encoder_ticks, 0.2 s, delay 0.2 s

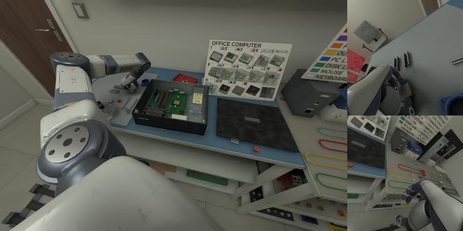R joints 121 78 -103 139 75 -79 63, 422 -268 186, 0 0 -100, 100 0 0, 37, tips 15 20 124, 24 73 125, 6 73 125, -10 40 66, -22 39 60. L joints 95 80 -114 72 69 -96 130, 378 709 7, 0 -1 -100, 73 -68 1, 19, tips 17 -23 107, 17 -70 108, 6 -44 65, -10 -41 58, -21 -40 52. Torso joints 598. Base. Head 45 48. Camera 106 56 508, 47 48 -74, 71 -70 0
3422,2934,876,3631,2897,1152,2764,37,15,20,124,24,73,125,6,73,125,-10,40,66,-22,39,60,3134,2961,749,2863,2830,954,3529,19,17,-23,107,17,-70,108,6,-44,65,-10,-41,58,-21,-40,52,598,0,0,2048,2563,2594

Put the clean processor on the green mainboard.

3421,2933,876,3630,2896,1152,2764,37,15,20,124,24,73,125,6,73,125,-10,40,65,-21,39,59,3173,2978,780,2882,2803,892,3503,5,17,-28,105,18,-64,106,6,-45,63,-11,-42,57,-21,-41,51,598,0,0,2048,2561,2594
